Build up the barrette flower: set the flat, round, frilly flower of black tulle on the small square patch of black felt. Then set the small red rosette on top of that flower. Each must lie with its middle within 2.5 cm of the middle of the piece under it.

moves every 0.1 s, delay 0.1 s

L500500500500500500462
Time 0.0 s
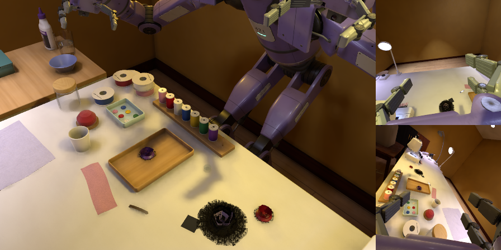C541 R428608485526524406413464467128e460650584 L545561379428522434432492573128e638612395

L499507495501500500500
L498518488503499500500
L497531481505499500500
L495541477506498499500
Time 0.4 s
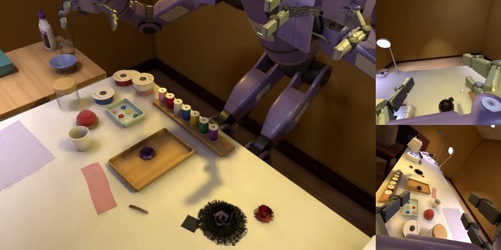C541 R428608485526524406413464467128e460650584 L544567376428524435431490572113e639615396

L493546476508498498500
L491547478509498498500
L489548481509498498500
L488549484509497497500
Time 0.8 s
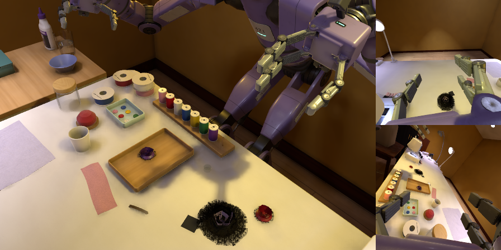C541 R428608485526524406413464467128e460650584 L541587366431534436429483568090e642626402

L487550486510497496500
L485550488511497496500e496503499
L484550490512496495500e493499494
L483550492512496494500e492495491
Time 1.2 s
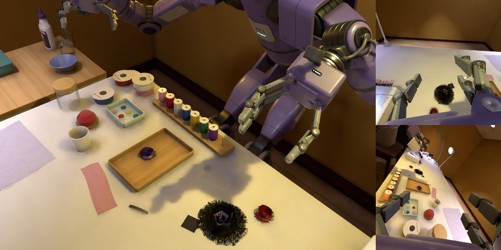C541 R428608485526524406413464467128e460650584 L534609360436548439424477561090e642629404

L483550494513495493500e488492487
L483550495514495492500
L483548496514495492500
L485545497515494491500e479487481
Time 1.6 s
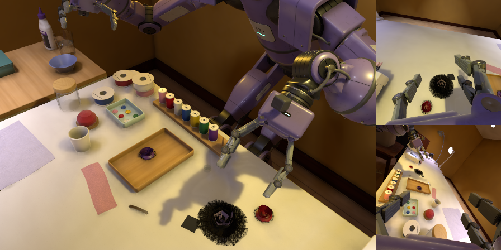C541 R428608485526524406413464467128e460650584 L527631357447566446417475551090e637626399

L486541498515494490500e475489480
L488537498514494490500e473490481
L491531498512495491500e475494485
L493524498510496492500e478499489
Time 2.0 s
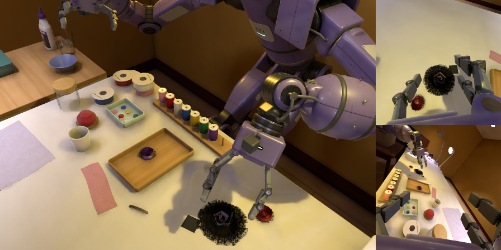C541 R428608485526524406413464467128e460650584 L521649356463583458410479537090e626621390

L495519499507497495500
L496516498
L498511499
hold
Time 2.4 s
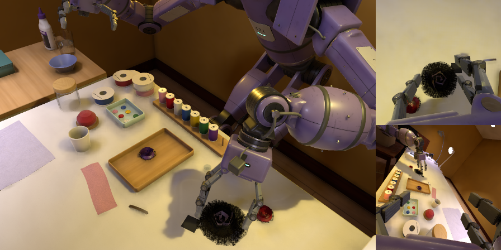C541 R428608485526524406413464467128e460649584 L518658355470588464407482532090e619622387

L500501500
hold
R500500500
L500501500
L499503500
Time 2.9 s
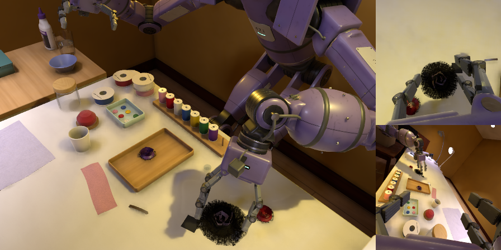C541 R428608485526524406413464467128e460649584 L518658355470588463407481532090e619622388

L499504501
L499504501
L500505501
L500505501
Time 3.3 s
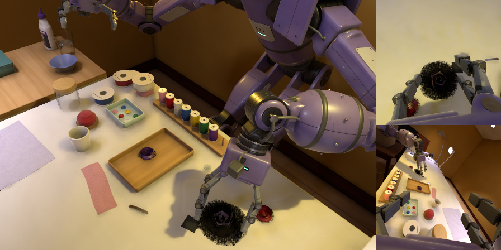C541 R428608485526524406413464467128e460650584 L518659355469588463407481532090e619623388

L500505501
L500505500
L500505500
L499504501
